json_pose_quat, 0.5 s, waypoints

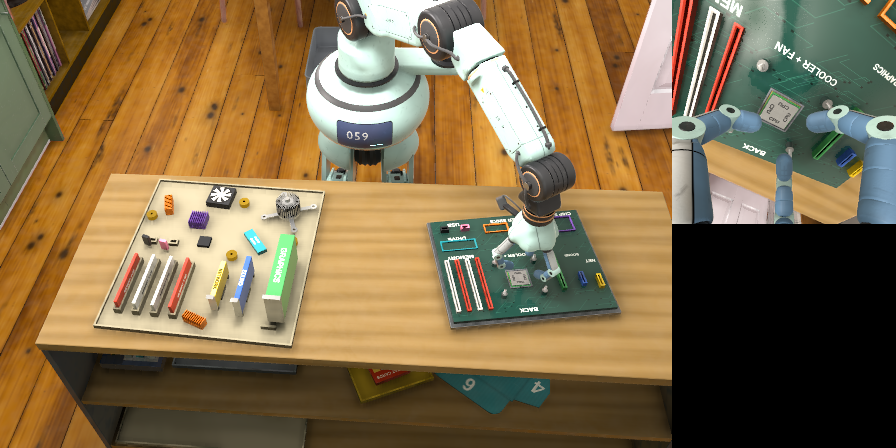R 564 358 63, 1 1 -100, -17 99 1, 49, tips 0 -33 134, 28 16 133, -29 17 134. Base. Camera 1474 85 1176, -67 -9 -74, -8 100 -4
{"arm": {"position": [0.564, 0.358, 0.063], "rotation": [0.005, -0.086, 0.996, 0.003], "gripper": 0.049, "thumb": [0.000, -0.033, 0.134], "index": [0.028, 0.016, 0.133], "middle": [-0.029, 0.017, 0.134]}, "base": [0.000, 0.000, 0.000]}

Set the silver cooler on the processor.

{"arm": {"position": [0.564, 0.358, 0.077], "rotation": [0.004, -0.086, 0.996, 0.003], "index": [0.029, 0.016, 0.134]}}
